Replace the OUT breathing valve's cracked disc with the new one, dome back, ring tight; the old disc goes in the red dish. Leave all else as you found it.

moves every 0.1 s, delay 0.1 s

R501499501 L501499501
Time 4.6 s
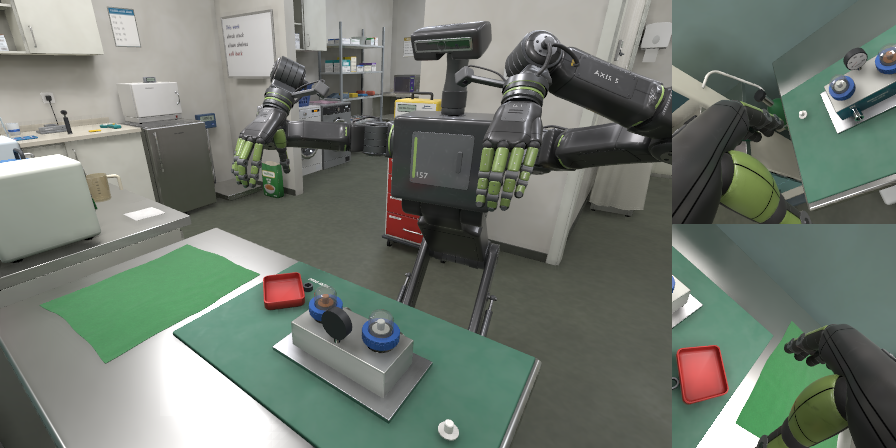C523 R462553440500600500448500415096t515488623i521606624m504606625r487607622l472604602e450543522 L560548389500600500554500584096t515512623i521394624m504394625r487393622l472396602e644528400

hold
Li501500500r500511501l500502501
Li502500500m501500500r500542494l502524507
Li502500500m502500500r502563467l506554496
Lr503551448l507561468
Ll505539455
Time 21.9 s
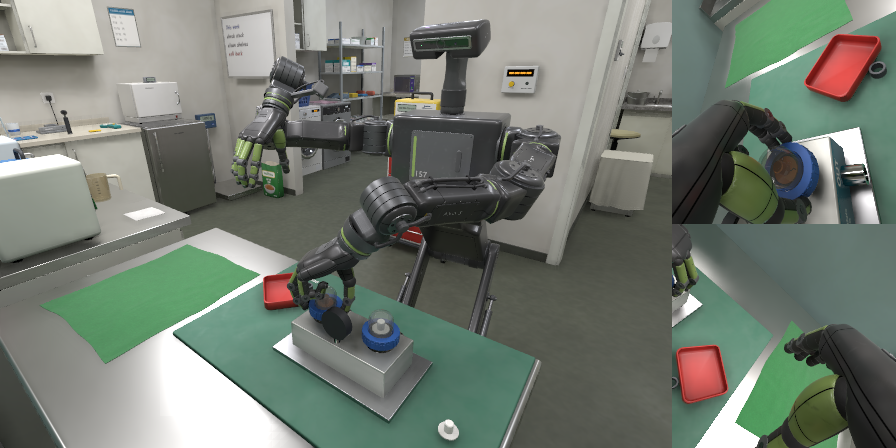C523 R461553440500600500447500415096t515488623i521606624m504606625r487607622l472604602e450543522 L491594380499600501595501469055t515489624i523418625m506419625r490460566l479461560e577553407

L501499500500493500500t502463490i499517497m499517495l501500497
L501499500500480500500t502470493i499513498m499514496r500500497e519501488
L501498500500467500500t501478496i499509499m500509498r500500497l501499498
L501499500500461500500t500486498i499505500m500506499l501500498
L501499500500459500500t499491499i499503500m500503500r500500497l500500498
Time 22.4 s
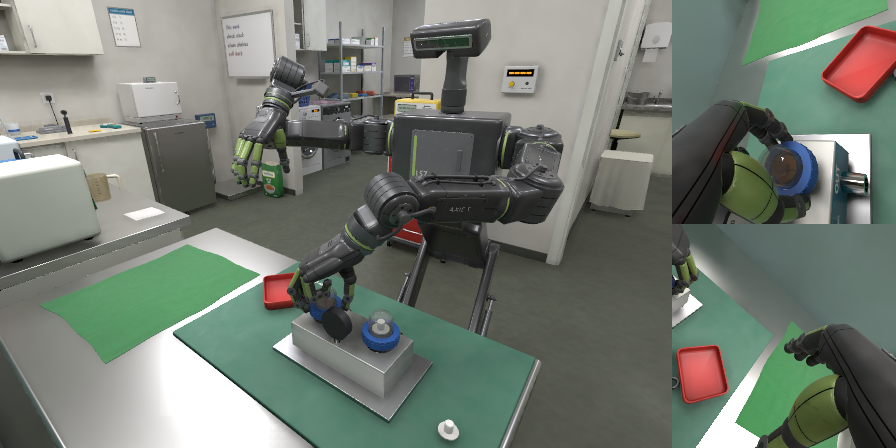C523 R462553440500600500448500415096t515488623i521606624m504606625r487607622l472604602e450543522 L491594380500600500600500496050t516485624i524421625m506420625r490460562l479461556e585554402

L501499500499458501500t499494499i499501500m500502500l500500498e505500498
L501499500499456501500t499497500i499500500m500501500r500499497l500500498
L501499500500452500500t500498500m501500500r499499499l500499499
L501499500500455500500t500498500m500501500r500499500
L501498500500470501500t501499500m500501500r500500501l500500501
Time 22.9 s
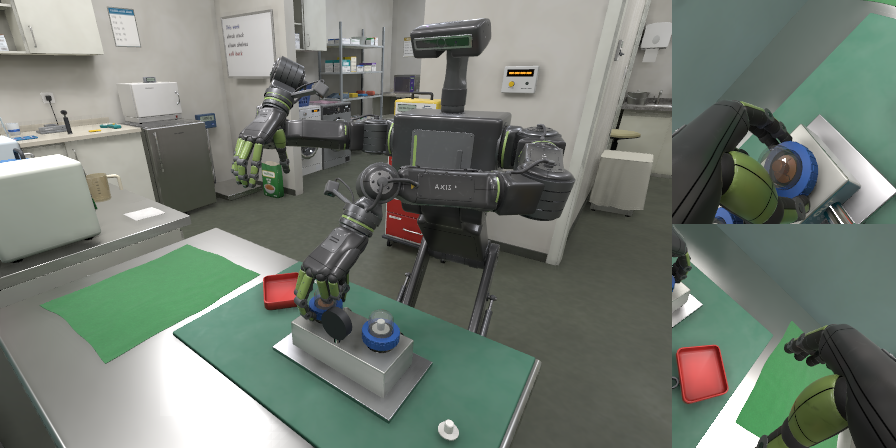C523 R461553440500600500447500415096t515488623i521606624m504606625r487607622l472604602e450543522 L491595380500600500573500569053t514487624i523419625m506419625r490459558l479460553e586552402

L501498500500486501500t501501500i501499500m499499500r500501501
L502499500500498500500t501503500i501496500m500496500
L502499501500511500500t501501500i500497500m500497500
L501500501501530499500t501503500i500496500m500496500
L501500501501545499500t501505500i500496500m500496500r500500502l500500502e519504491
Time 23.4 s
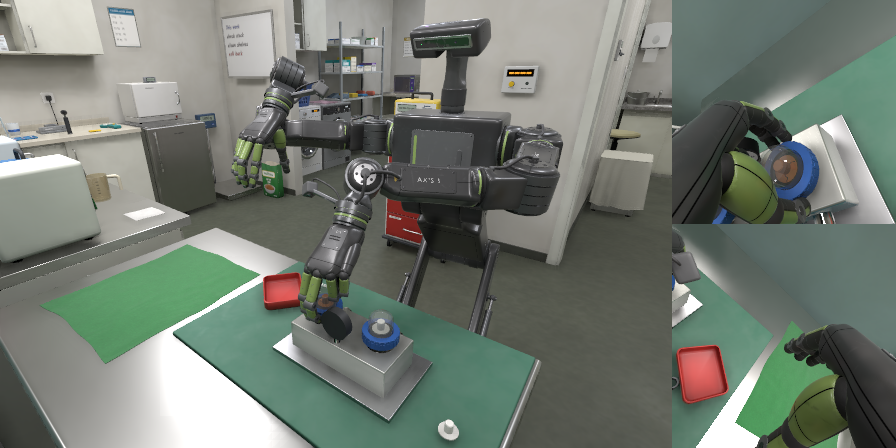C523 R461553440500600500448500415096t515488623i521606624m504606625r487607622l472604602e450543522 L491594380500600500557500582059t514490624i524416625m506416625r490460560l479460554e583551404

L502499500500548500500r500499504
L502498500500544501500t500503500e507502497
L502500500501542501500t500499500i500501500m500502500r500499503l500500502
L501497500500541501500m500502500r500500502
L501498501500540500500i500501500m500501500r500500503l501501503
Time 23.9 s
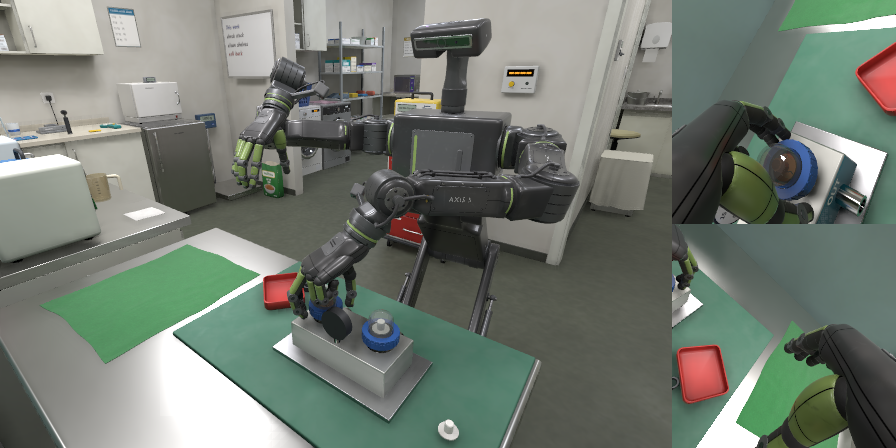C523 R461553440500600500447500415096t515488623i521606624m504606625r487607622l472604602e450543522 L491595380500600500599500516066t515494624i524413625m506413625r490459563l478460556e588553401

L501499501500532500500t500495500i500505500m500505500
L501499501500520501500
L502498501500509501500t500495500i500505500m500505500l500500501
Lt499500500i500500499m501500500
L502498500499498500500t500489499i500505500m500505499r500500498l500500499
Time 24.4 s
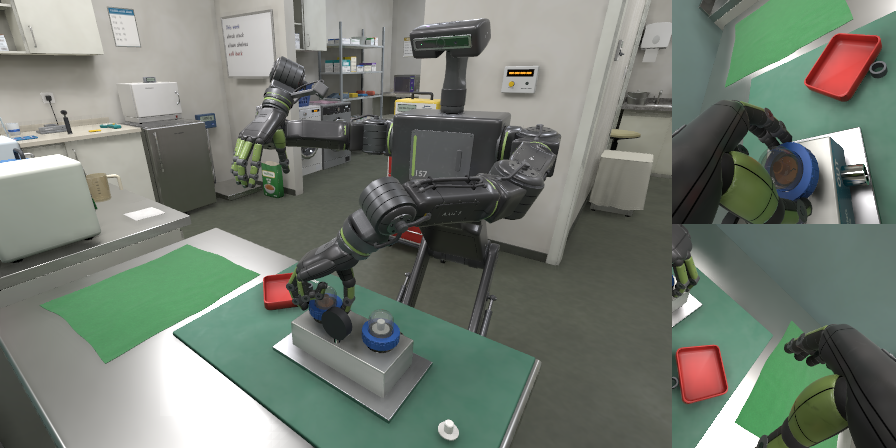C523 R461553440500600500447500415096t515488623i521606624m504606625r487607622l472604602e450543522 L491594380500600501595501469056t515489624i524419625m506419625r490459566l479461559e577553407

L502499500499495500500t501473495i499512498m500512497r500500497l500500498
L502499500500484500500t503459489i498519497m499519495l501500497
L501499500500471500500t502470493i499513498m499513496r500500497e526501485
L501499500500462500500t502479496i499508499m500509498r500500497l501499497
L501499500500459500500t501488499i499504500m500504500
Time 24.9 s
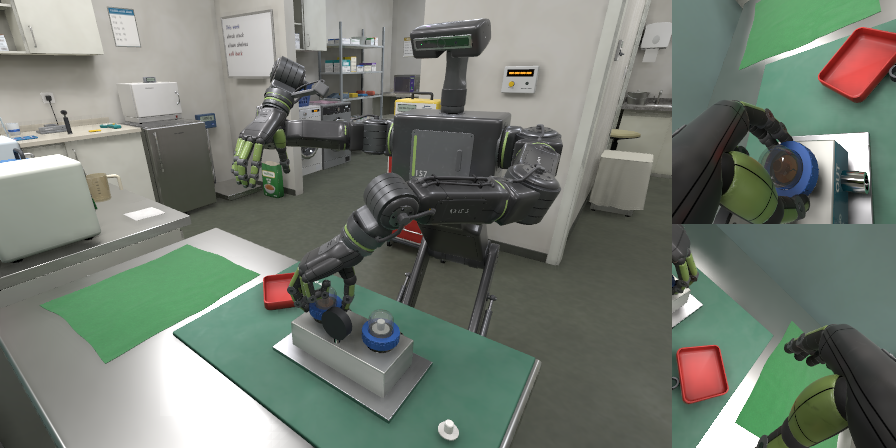C523 R461553440500600500448500415096t515488623i521606624m504606625r487607622l472604602e450543522 L491594380500600500600500492049t515486624i524421625m506421625r491459563l479461557e584554403

Re500500499 L501500500500459500500t500495500i499501500m500502500r499500497l500500498e507499497
L501499500500457500500t500497500i499500500m500501500l500500498e497502502
L501499500500453500500t500498500m500501500r500500497
L501499500500452500500t500499500i500499500m501500500r500499499
L501499500499465501500t500499500i500501500m500501500l500500501
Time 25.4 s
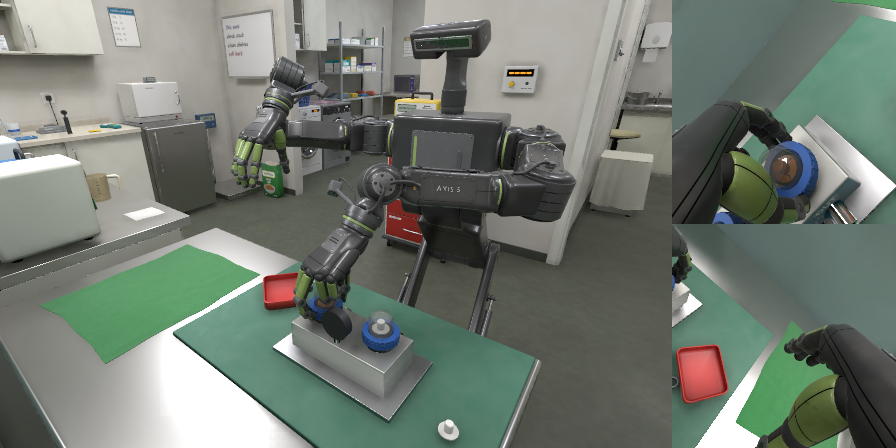C523 R461553440500600500447500415096t515488623i521606624m504606625r487607622l472604602e450543522 L491594380500600501576499565053t515487624i523419625m506419625r490460559l479460553e587552402

L502499500499482501500t501500500i500499500m500499500r500500501
L502499500500493500500t501502500i500497500m499497500
Lt501504500i500495500m500495500
Lt500505500m500496500r500500502l500500502
Lt500503500r500500504l501501503
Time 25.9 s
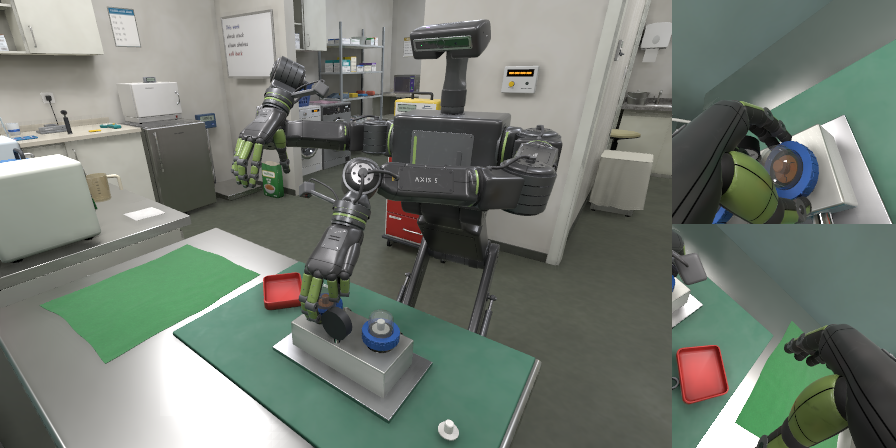C523 R462553440500600500448500415096t515488623i521606624m504606625r487607622l472604602e450543522 L491595380500600500550500587060t515490624i523415625m506415625r490459560l479460554e581551405

Lr500500504
L502498500500503500500r500500504l501501502
L502498500500508500500t500502500i500498500m500498500l500500502
L502499501501524500500
L501500501501542500500e520505490
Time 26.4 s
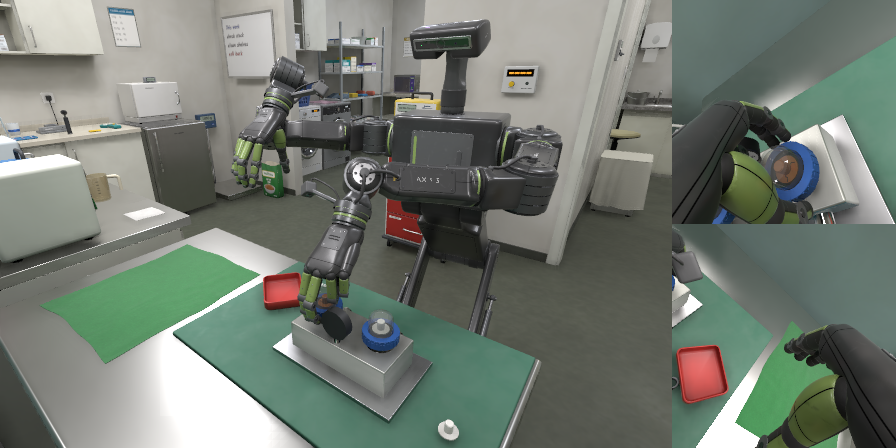C523 R461553440500600500448500415096t515488623i521606624m504606625r487607622l472604602e450543522 L491594380500600500555500584064t515493624i523414625m506414625r490460565l479462558e582551404

L502500500500548500500l500500501e517501491
L502498500500545501500
L502499501500542501500t500499500i500501500m500501500
L500496501501541501500t500492500i500505500m500504500r500500499l500499499e486504507
L501500500500541500500t500498500i500502500m500501500r500500501l500499500
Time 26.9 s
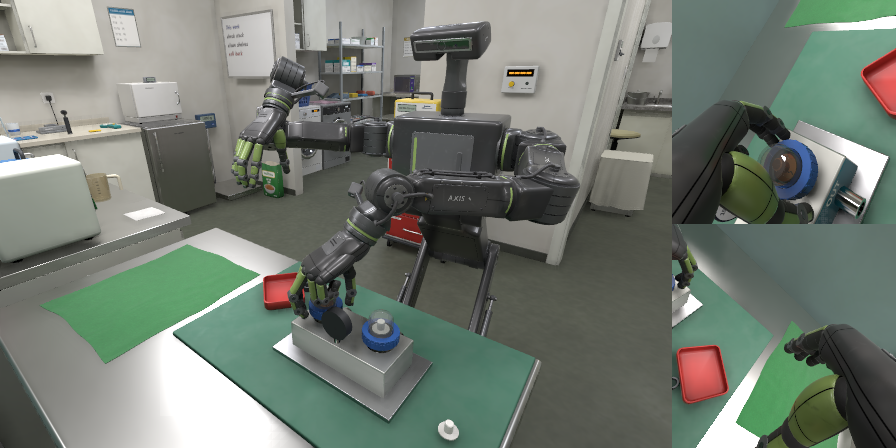C523 R461553440500600500447500415096t515488623i521606624m504606625r487607622l472604602e450543522 L491594380500600500598500521067t515494624i523413625m506412625r490459566l479461559e589554401

L501499500500536501500t500488499i500507500m500506499r500500499l500499499
L502500501500524501500t500496500m500505500r500500501l500500501
L502498501499512500500t500501500
L502498501499504500500t500489499i500504500m500503500r499500500l501500500
L501498500499499500500t501475496i499510499m500509498r500500497l501500497
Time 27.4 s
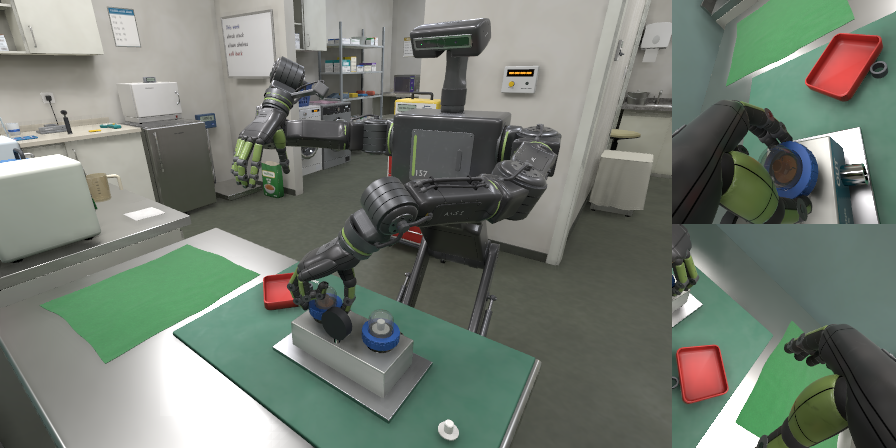C523 R461553440500600500448500415096t515488623i521606624m504606625r487607622l472604602e450543522 L491594380500600501595500469054t516489625i523420625m506419625r490459566l478461559e577553407

L502499499500495500500t502465492i499515498m500513497
L501499500500488500500t501471494i499513498m500511497r500500497
L501499500499475500500t500476495i499512498m499511498r500500497l501500498
L501499500499464500500t500483497i499508499m499507499l501499498
L501499500499460501500t500488499i499506500m500505500r500500497l500499498e521491488
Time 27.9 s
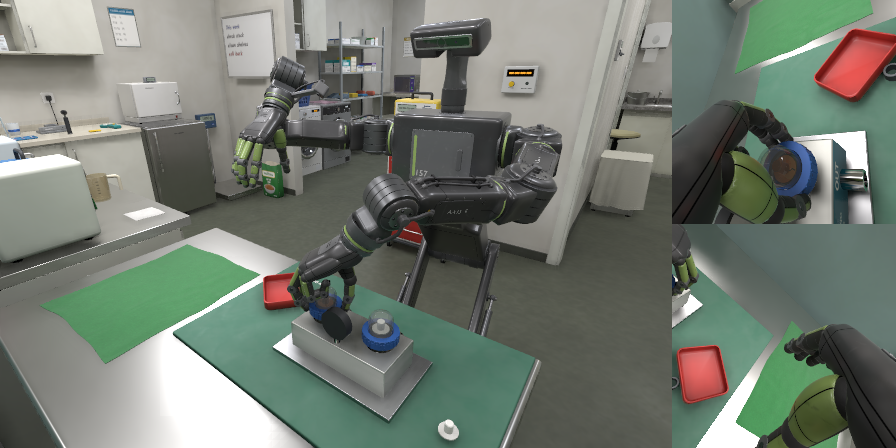C523 R462553440500600500448500415096t515488623i521606624m504606625r487607622l472604602e450543522 L491594380500600500599500488050t516486624i524422625m507421625r490460562l479461556e583554404

L501499500500459501500t500491499i499504500m500503500r500500497l500500498e510492494
L502499499500458500500t500494500i499503500m500502500l500500498e499503501
L501499499500455500500t500495500i499502500m500502500r500499498l500499498
L501499499500451500500t500496500m500501500r499499500l500499500
L502499500499460500500t500497500i500501500l500500501
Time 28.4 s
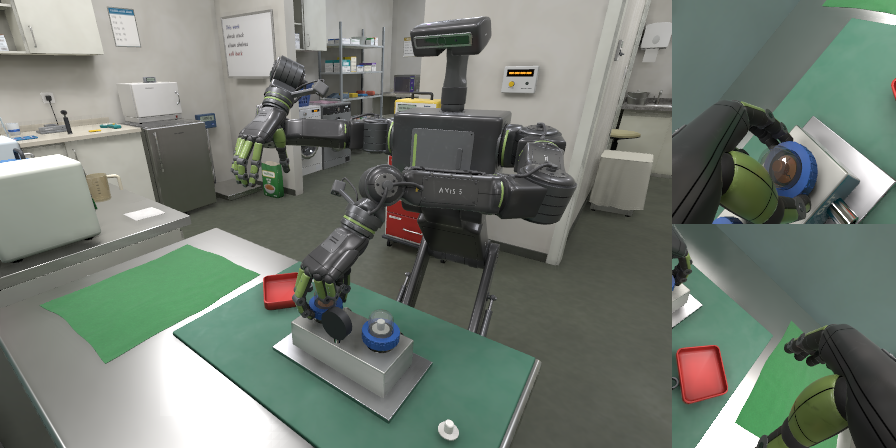C523 R461553440500600500447500415096t515488623i521606624m504606625r487607622l472604602e450542523 L491594380500600501580500560052t515487625i524421626m506420625r490459558l479460553e587553402

L502498500499476501500t500499500i501500500m500499500r500501501l500501501
R502498500 L502499500500492501500t500502500i500498500m500498500
L502499500500503500500t501500500i500499500m500499500
L501499501500519499500t501502500i500497500m500497500e509500495
L501499501501538499500t500505500i500494500m500494500
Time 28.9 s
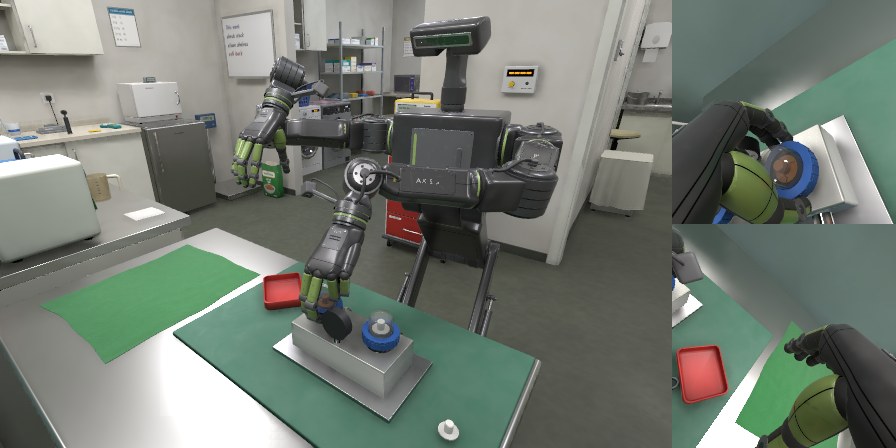C523 R461553440500600500448500415096t515488623i521606624m504606625r487607622l472604602e450542522 L491594380499600500553500585055t515489625i524419626m507418626r490460559l478460554e582552404

L502499500501547500500t499507500i500493500r500500502l500500502e518502490
L502498500500547501500t499504500e513501494
L501498501500544501500t499500500i500499500m500500499r500500506l501501506
L500497501501542501500t500492500i499504500m500504500l501501504
L501500501501541501500t500499500i500501500m500502500
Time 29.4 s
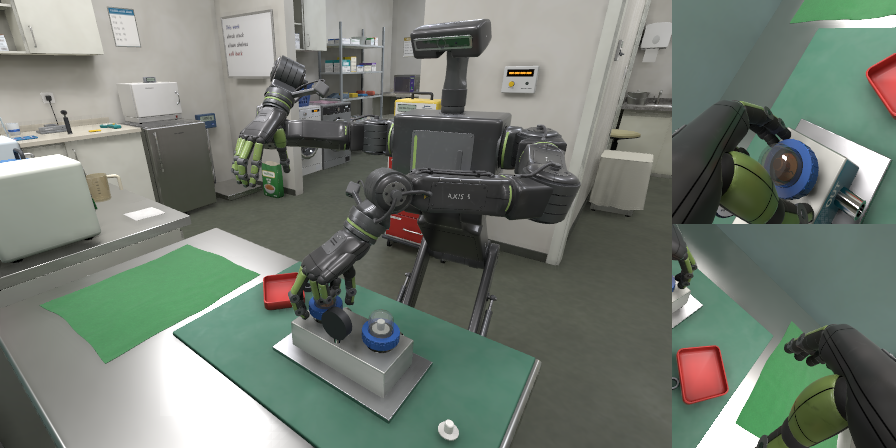C523 R462553440500600500448500415096t515488623i521606624m504606625r487607622l472604602e450543522 L491594380500600500597500525067t515494625i524412626m507413625r490460562l478461556e589553401

L501499500500538501500t501492500i499504500m500505500
L502499501499527501500t500497500i500503500m500505500l500500501
L502498502499515500500i500504500m500505500
Lt500502500i500504500
Lt500490499i500505500m500505499l500500499
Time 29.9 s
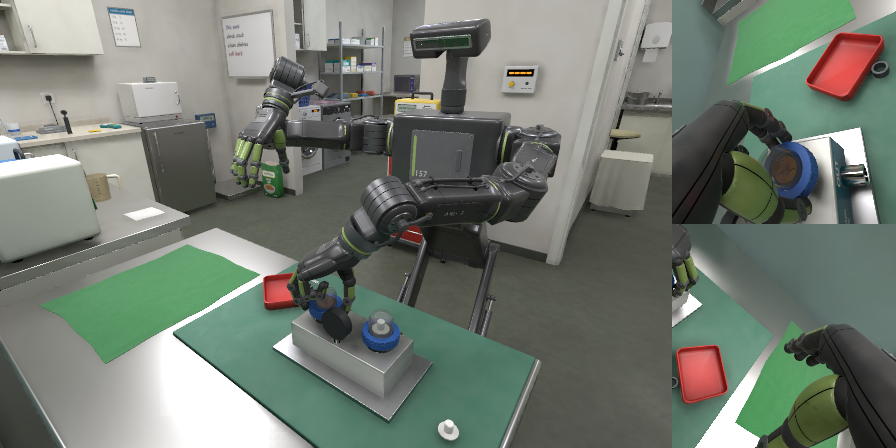C523 R461553440500600500447500415096t515488623i521606624m504606625r487607622l472604602e450543522 L491594380500600500595500470055t515489625i524418626m506419625r490460566l479461560e578554407

L502499500500497500500t502471494i499512498m499513497r500500498l501500498
L502499500500491500500t503457487i498519496m499520494r500500497l501500497
L502499500499479500500t503464490i499516497m499518495r500500497e522501486
L501499500499467500500t502474495i499511499m500513497r500500497l501500497
L501498500500461501500t501483497i499507499m501509498r500500497
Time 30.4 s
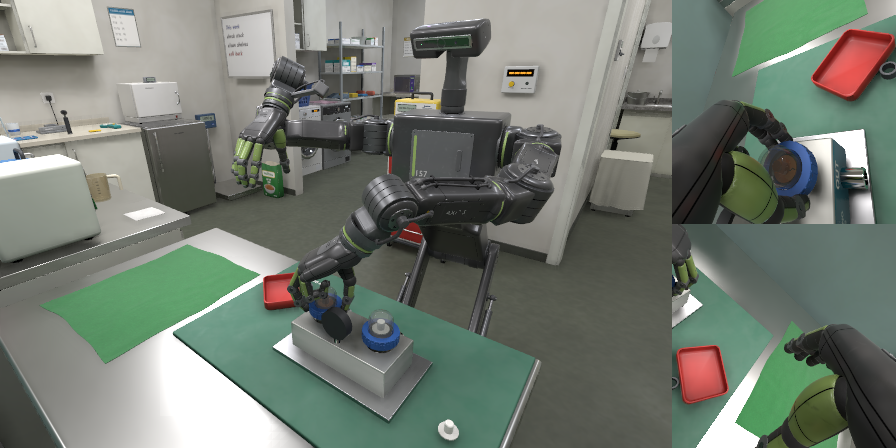C523 R461553440500600500448500415096t515488623i521606624m504606625r487607622l472604602e450543522 L491595380500600500599500484050t516485624i524421625m506421625r490460563l479461557e582554404

L501499500500459501500t500490499i499503500m501505499r500500497l500500498e513497494
L501499500500458500500t500494499i499501499m500504499r500500497l500500498e502503500
L501499500500455500500t499497500i499500500m500502500l500500498
L501499500500451501500t500499500m500502500r499499498l500499499
L501498500500456501500m500501500r500499500
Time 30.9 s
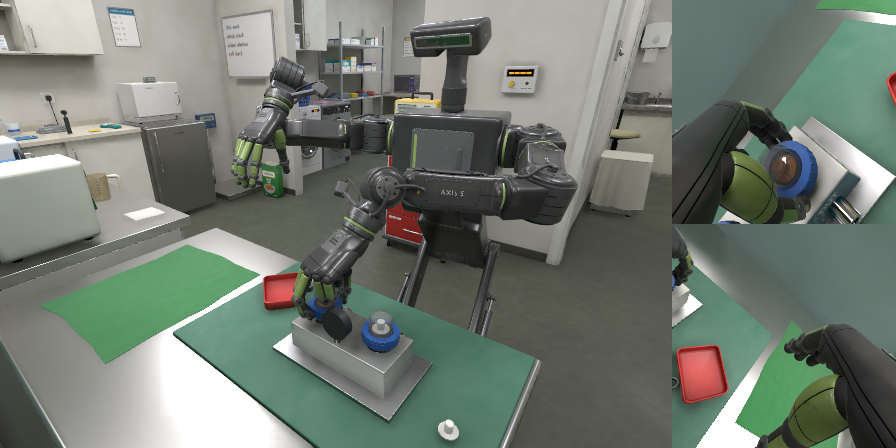C523 R461553440500600500447500415096t515488623i521606624m504606625r487607622l472604602e450542522 L491595380500600500577500563053t514487624i523419625m506419625r491460559l479461553e586553402

L501498501500472501500t501499500i500501500r500500501l500500501
L501498501500487500500t501501500i501499500m500498500
Lt502503500i501496500m500496500
Lt502505500i500494500m500494500r500500501l500500501
L502499500i500496500m500496500r500500502l500500503
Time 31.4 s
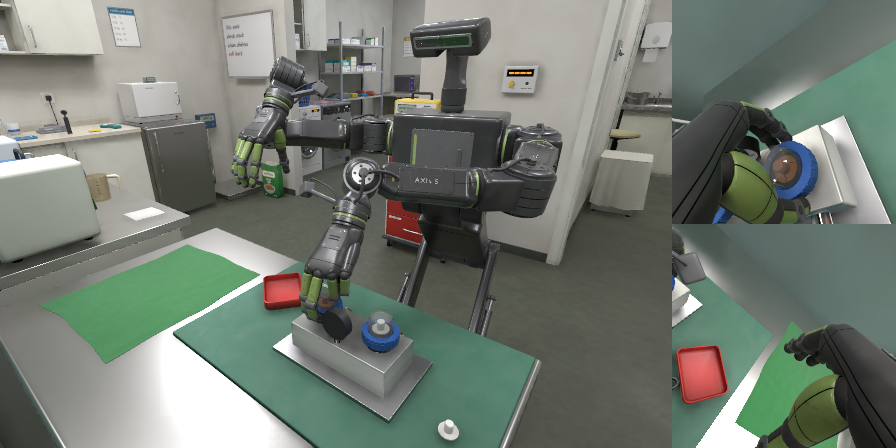C523 R461553440500600500448500415096t515488623i521606624m504606625r487607622l472604602e450542522 L491594380499600500550500587058t515490624i524417625m506417625r491460559l479461554e581552405

Lt500502500l500500504
L502499500500501500500r500500502
L501499500500504500500r500500502
L501499500500513500500t499502500i500498500m500498500l501500502
L502499501500532500500r500500502
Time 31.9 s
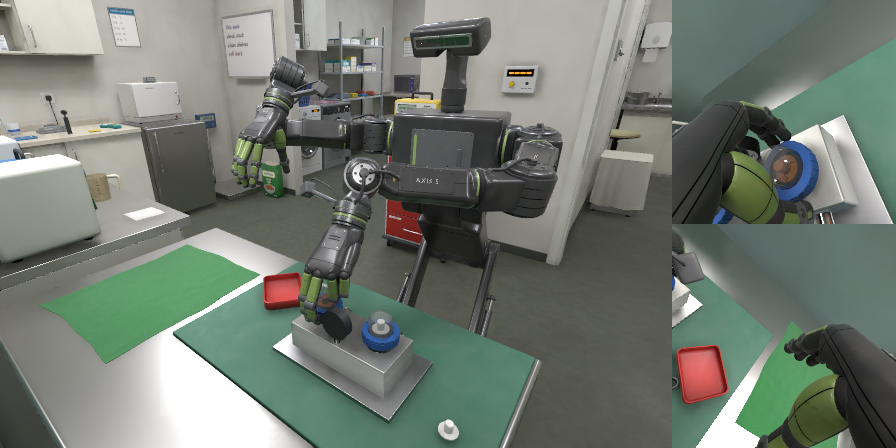C523 R461553440500600500448500415096t515488623i521606624m504606625r487607622l472604602e450542522 L491594380500600500554500584064t516493624i524414625m506414625r491460563l478461558e583552404

L502500501501546500500r500500502e519502489
L502500500501547500500
L502498500500543501500r499500502e503504498
L501497501500542501500t500496500i500502500m500502500
L501499501500541500500t501487500i500506500m500506500r500499499l500500498
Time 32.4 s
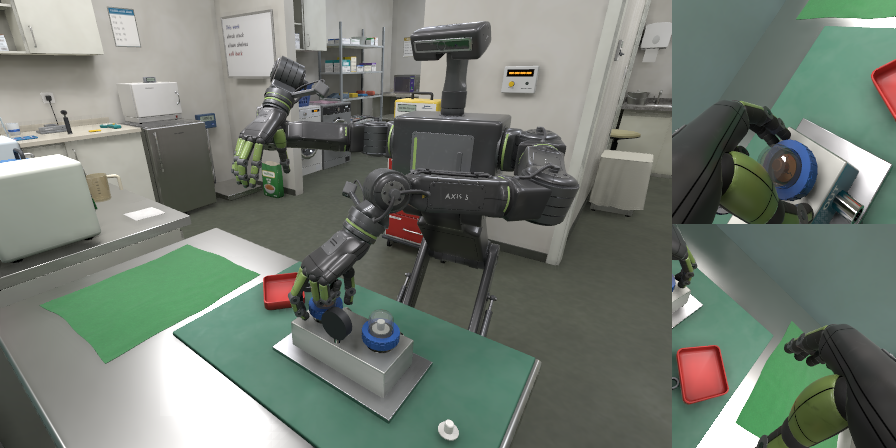C523 R462553440500600500448500415096t515488623i521606624m504606625r487607622l472604602e450542522 L491594380500600500597500522067t515494624i524412625m506412625r490460565l479461560e588554401

L501500500500541500500t500494500i500503500m500503500r500499500l500500499
L501498500500531501500t500499500l500500501
L501498502500518501500t500495500i500503500m500503500l500500501
L502499501499508500500t501477496i499512499m500512498r500500498l500500499
Lt503461489i498520497m499519495r500500497l501500497
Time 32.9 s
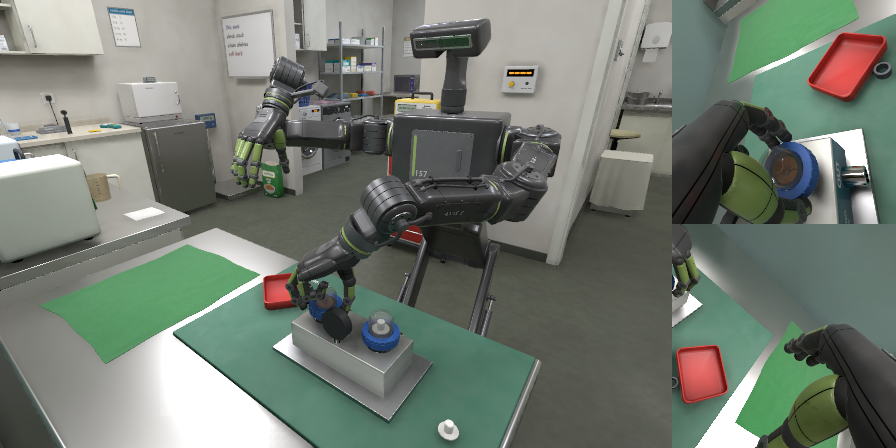C523 R461553440500600500447500415096t515488623i521606624m504606625r487607622l472604602e450543522 L491594380500600501596501471057t516489625i524417625m506416625r490460566l479461560e578554407

L501498500499498500500t503457486i498519496m499519494
L501498500500494500500t502467492i499514498m500514497r500500497l501499497
L501498500500482500500t500476495i499510499m500509498r500500497
L501498500499469500500t499485498i500505500m500505499l500500498e528501483
L501499500499461501500t499494499i500501500m500501500r500500497l500500498
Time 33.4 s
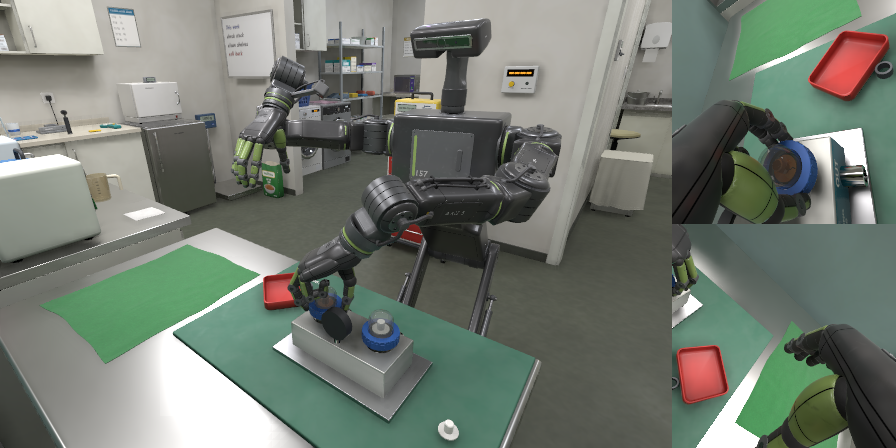C523 R461553440500600500448500415096t515488623i521606624m504606625r487607622l472604602e450543522 L491594380501600501599500486050t516485625i524421625m506420625r490460561l479460555e584554403

L501499500499459501500t499500500i500498500m500499500l500500498
L501499500500459501500t499500500m500499500r500499498l500499498e505500497
L501499500500457500500t499500500r500498500l500499500
L501499500500453500500t501495500i499502500m500502500r500499501l500500501
L501498501499453501500t501493500i499503500m500503500
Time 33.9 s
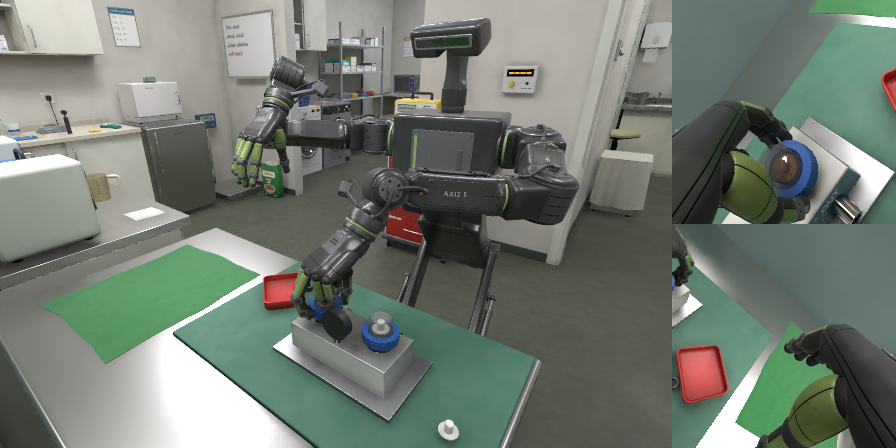C523 R461553440500600500448500415096t515488623i521606624m504606625r487607622l472604602e450543522 L491595380500600501586499552054t514487625i524418625m506418625r490459558l479459553e588553401

L500498502499467501500t501497500i500501500m500501500r500501500l500500499
L500498501500483500500t501501500i501498500m500497500r500501499l500500499
L501498500500497500500t502504500i501496500m500495500
L501499500500507500500t502501500i500498500m500498500
L502500500501526499500t501502500i500497500m500497500
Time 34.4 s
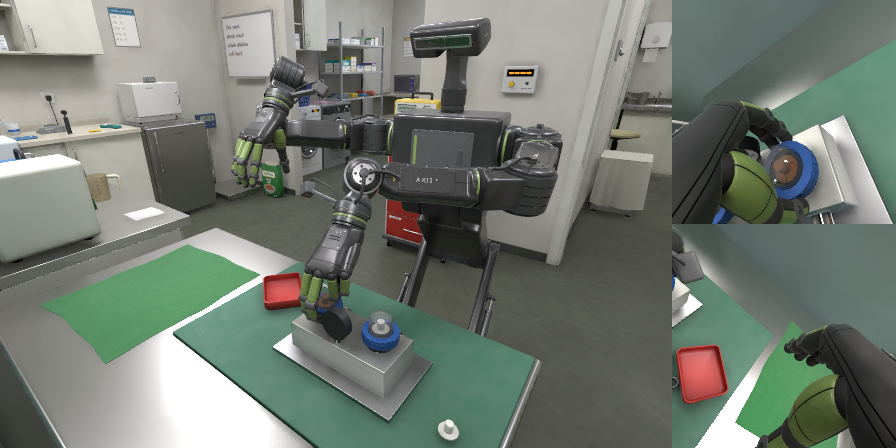C523 R461553440500600500448500415096t515488623i521606624m504606625r487607622l472604602e450543522 L491594380499600500552501586057t513489625i524417625m506417625r490459558l478460553e582551404

L502500501501544499500t500505500i500496500m500496500r500500502l500500502e519505490
L502499501500548500500i500496500r500501503l501502503e517499492
L502498501500544501500t501503500m500498500r500500505l501502503e509497496
L501498500500542501500t501498500i500501500m500502500r500500506l501501505
L501500500501541500500t501489500i499506500m500506500r499499503l500499503
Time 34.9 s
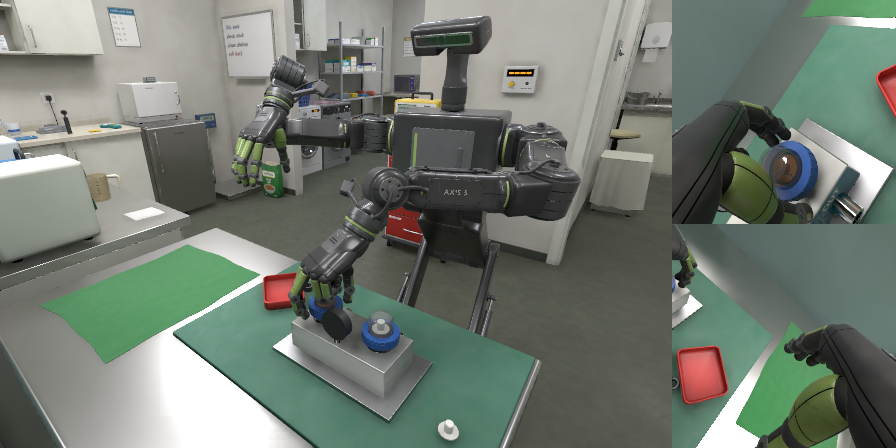C523 R462553440500600500448500415096t515488623i521606624m504606625r487607622l472604602e450542523 L491594380500600500594500533067t514494625i524412625m506412625r491460562l479461556e589551401

L501498501500540500500t500498500i500501500m500501500r499500503l500499503
L502499501500534501500t501487499i499507500m500507499r500500499l500499500
L501499501500522501500t501474496i499514499m500513498r500500497l500500498
L502499501500511500500t503458488i498523497m499521495r500500497
L501498501499504500500r500500497l501499497
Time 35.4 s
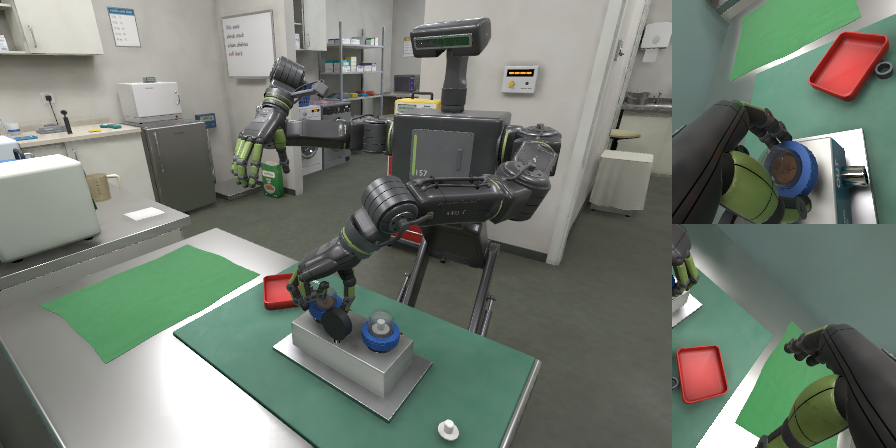C523 R461553440500600500448500415096t515488623i521606624m504606625r487607622l472604602e450542522 L491595380500600501596501472052t516486625i523420625m506420624r490460564l479460558e578553406

L501498501499499500500t502466491i499518497m500517496r500500497
L501498500499495500500t500474495i499513498m501513498l501499498
L501498500499487500500t500483497i500509499m501509499r500500497l500500498
L501499500499474500500t499491499i499504500m500505500l500500498e526500485
L502499500500464500500t500493499i499503500m500503500r500499497l500500498
